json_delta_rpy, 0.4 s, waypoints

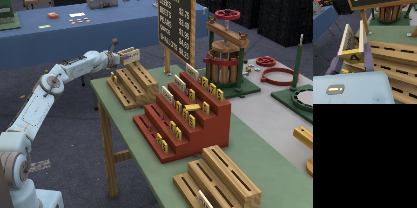R 925 -178 186, 78 -60 -17, -61 -79 0, 48. Base. Camera -798 -641 893, 86 16 -48, 17 -99 -3

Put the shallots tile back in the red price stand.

{"arm": {"position": {"x": -24.2, "y": -12.7, "z": 28.7}, "rotation": {"roll": -0.1, "pitch": -0.2, "yaw": 0.0}, "grip": 0.12}}
